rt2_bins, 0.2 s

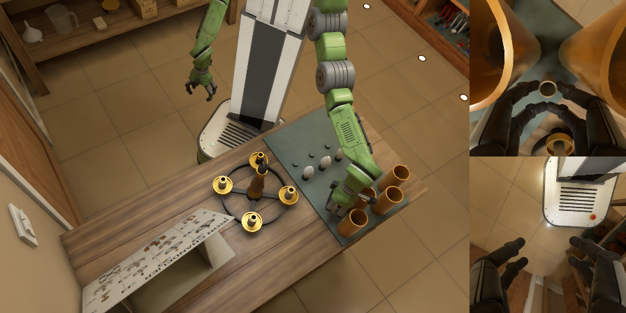R 172 -184 702, 0 0 -100, -8 100 0, 70, tips 18 -43 147, 18 43 147, -18 43 147, -18 -43 147. L 490 504 914, 0 0 -100, 100 4 0, 21, tips 18 18 146, 18 -19 146, -18 -7 142, -18 5 141. Base. Camera 1074 333 2029, -46 -16 -88, -46 88 8

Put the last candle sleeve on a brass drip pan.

0 128 128 128 128 128 128 113 128 128 128 128 128 128 128 128 128 128 128 128 128 128 128 128 128 128 243 128 130 129 128 125 131 128 124 133 128 133 133 128 128 128
